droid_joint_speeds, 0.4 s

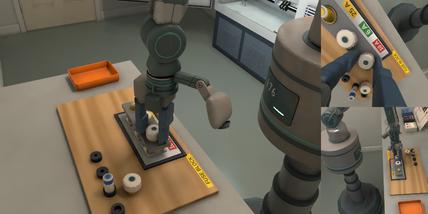R joints -4 46 123 -1 10 -44, 462 32 74, 0 0 -100, -75 66 0, 43. Torso joints 327. Camera 569 567 566, -15 -79 -60, -98 19 0

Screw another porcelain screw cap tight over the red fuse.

[0.10, -0.01, 0.03, 0.05, -0.02, -2.19, 0.52, 0.000]
